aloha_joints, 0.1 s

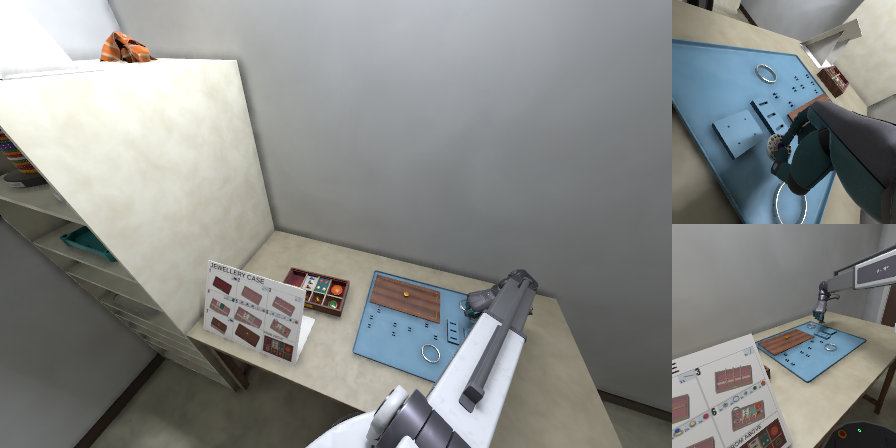R joints 61 75 233 23 -105 -142, 387 -494 62, 1 0 -100, 16 99 0, 0, tips 18 36 104, 20 57 104, 7 32 73, -8 29 67, -17 31 59. Torso joints 703. Base. Camera 36 150 935, 76 -17 -63, -22 -98 0
[1.065, 1.316, 0.233, 0.394, -1.825, -2.482, 0.00, 0.018, 0.036, 0.104, 0.020, 0.057, 0.104, 0.007, 0.032, 0.073, -0.008, 0.029, 0.067, -0.017, 0.031, 0.059, 0.703, 0.000, 0.000, 0.000]

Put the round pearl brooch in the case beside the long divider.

[1.005, 1.324, 0.203, 0.418, -1.816, -2.437, 0.00, 0.018, 0.039, 0.103, 0.020, 0.052, 0.101, 0.007, 0.032, 0.073, -0.009, 0.029, 0.065, -0.016, 0.031, 0.059, 0.703, 0.000, 0.000, 0.000]
